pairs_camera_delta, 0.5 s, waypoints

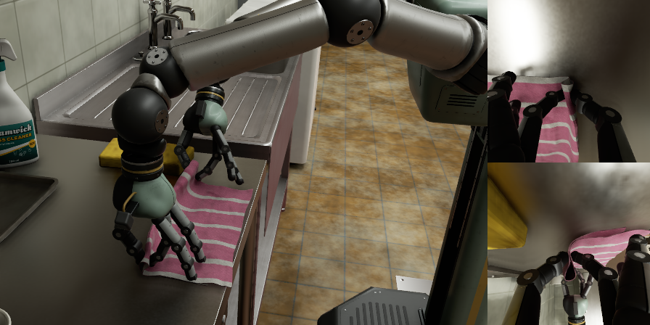R -98 18 1039, -17 96 -24, 98 13 -18, 0, tips 0 -8 146, 23 89 140, 0 10 147, -23 81 144. L -153 145 812, -4 90 44, -98 -13 17, 0, tips 0 10 146, 23 -80 144, 0 -7 148, -23 -81 144. Camera 529, 4 -89 -45

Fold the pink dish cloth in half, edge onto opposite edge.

R: position x=+0 y=+0 z=+0 grip=+23 thumb thumb_x=+0 thumb_y=-13 thumb_z=-1 index index_x=+0 index_y=+10 index_z=-8 middle middle_x=+0 middle_y=+10 middle_z=-1 ring ring_x=+0 ring_y=+22 ring_z=-15 | L: position x=+0 y=+0 z=+0 grip=+21 thumb thumb_x=+0 thumb_y=+10 thumb_z=-1 index index_x=+0 index_y=-22 index_z=-14 middle middle_x=+0 middle_y=-12 middle_z=-2 ring ring_x=+0 ring_y=-22 ring_z=-14
